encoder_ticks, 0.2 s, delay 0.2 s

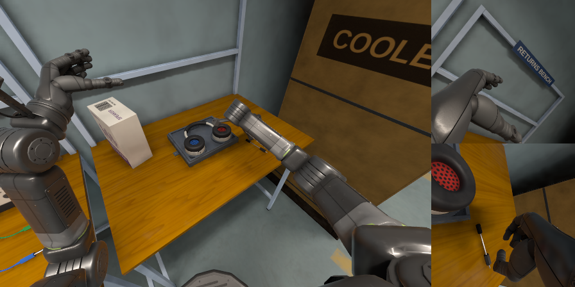R joints 55 25 -46 77 5 -101 42, 589 -307 83, -17 -40 -90, 89 -45 3, 10, tips 17 30 106, 18 65 107, 6 44 74, -10 41 66, -21 39 60. L joints 36 8 -2 131 16 -64 78, 514 150 436, 66 -75 -1, -72 -62 -31, 96, tips 15 12 123, 21 -106 124, 4 -106 125, -13 -107 122, -28 -104 102. Torso joints 341. Base. Camera 79 -18 577, 70 -16 -70, -22 -98 0
2674,2329,1523,2926,2101,902,2521,10,17,30,106,18,65,107,6,44,74,-10,41,66,-21,39,60,2454,2137,2029,3533,2234,1320,2938,96,15,12,123,21,-106,124,4,-106,125,-13,-107,122,-28,-104,102,341,0,0,2048

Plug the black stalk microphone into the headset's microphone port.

2681,2287,1535,2784,2057,863,2663,10,17,29,106,18,65,107,6,44,74,-10,41,66,-21,39,59,2453,2137,2029,3534,2234,1321,2938,96,15,12,123,21,-106,124,4,-106,125,-13,-107,122,-28,-104,102,341,0,0,2048
